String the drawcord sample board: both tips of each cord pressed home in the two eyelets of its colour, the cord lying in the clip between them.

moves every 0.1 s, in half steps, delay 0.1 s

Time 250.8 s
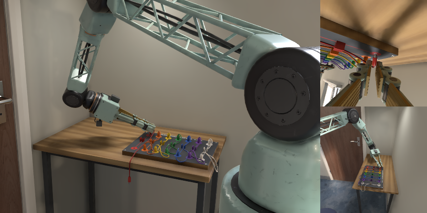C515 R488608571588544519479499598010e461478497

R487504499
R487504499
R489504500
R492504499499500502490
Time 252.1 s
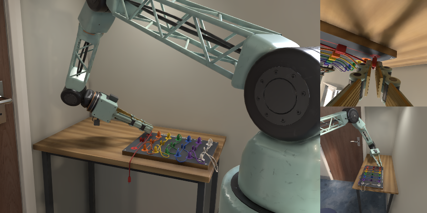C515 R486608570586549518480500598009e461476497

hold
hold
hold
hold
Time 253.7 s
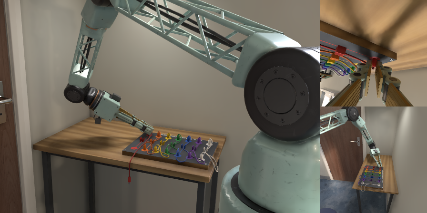C515 R487610570583552518479499598009e463474497

hold
R500500500500500500510
hold
hold
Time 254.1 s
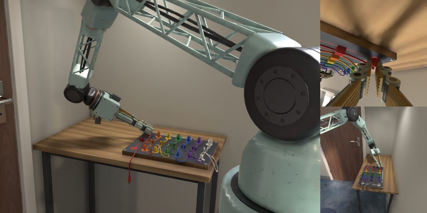C515 R487610570583552518479499598009e463474497

hold
hold
R497500501
R492496499500502500500
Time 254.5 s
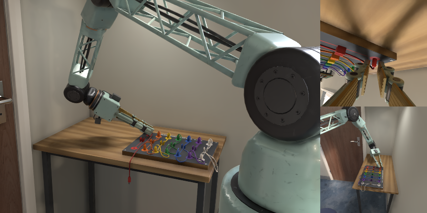C515 R487610570583552518480500598020e463474497

R483486494499500502500
R474472488498496505500
R473460477495490515500
R478456466493484525500
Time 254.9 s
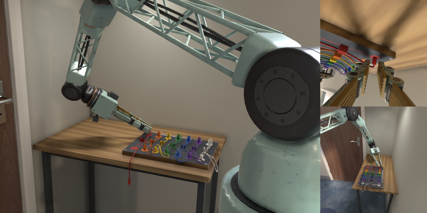C515 R483607570583554518479500598020e462471495

R482454457490480531540
R485464450484476535540
R490474445479474537540
R492478439476472538540
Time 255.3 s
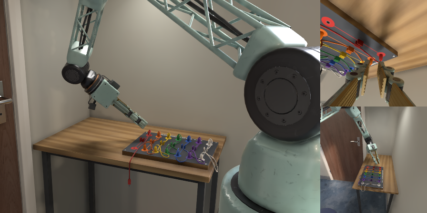C515 R479599561568568526464500593020e467446485

R488486429469466539540
R485492416460460539540
R485496416460460535540
R483500426461464528540
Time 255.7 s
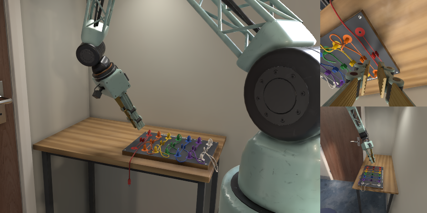C515 R477596546543587526441505580020e480422475

R483506431461466522533
R479512425461462518500
R475522414463460514500
R473532409469462510500
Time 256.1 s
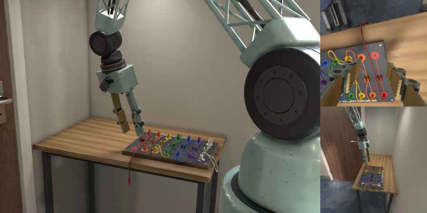C515 R474596533525596515422511562064e488413471

R475540410473466506500
R477544419481476503500
R480544436488486503500
R489536456492494503500
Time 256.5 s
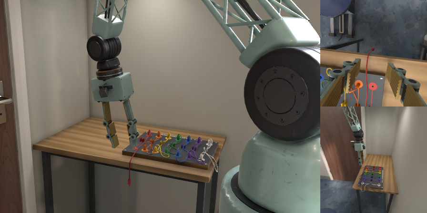C515 R468602515519598503408516537064e484414470

R493526473
R497514488
hold
hold
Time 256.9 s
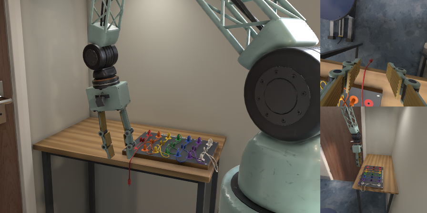C515 R466609506518598501407517532064e480417470

R500500500
R500502500500500500466
R502512495503500499500
R507526490506500496500
